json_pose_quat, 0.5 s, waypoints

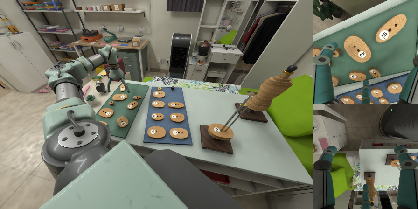R 465 -366 432, 0 0 -100, 0 100 0, 142, tips 0 -82 147, 71 41 147, -71 41 147. L 359 679 87, -2 -3 -100, 76 65 -3, 142, tips 0 112 126, 69 -40 147, -70 -40 146. Base. Head 43 45. Camera 84 57 543, 51 48 -71, 68 -73 0
{"right": {"position": [0.465, -0.366, 0.432], "rotation": [0.001, 0.000, -1.000, 0.000], "gripper": 0.142, "thumb": [0.000, -0.082, 0.147], "index": [0.071, 0.041, 0.147], "middle": [-0.071, 0.041, 0.147]}, "left": {"position": [0.359, 0.679, 0.087], "rotation": [0.003, -0.421, -0.907, 0.016], "gripper": 0.142, "thumb": [0.000, 0.112, 0.126], "index": [0.069, -0.040, 0.147], "middle": [-0.070, -0.040, 0.146]}, "base": [0.000, 0.000, 0.000], "head": [0.751, 0.785]}

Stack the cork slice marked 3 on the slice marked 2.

{"right": {"position": [0.465, -0.366, 0.431], "rotation": [0.001, 0.000, -1.000, -0.001]}, "left": {"position": [0.358, 0.698, 0.068], "rotation": [0.005, -0.425, -0.905, 0.011], "middle": [-0.069, -0.040, 0.146]}}
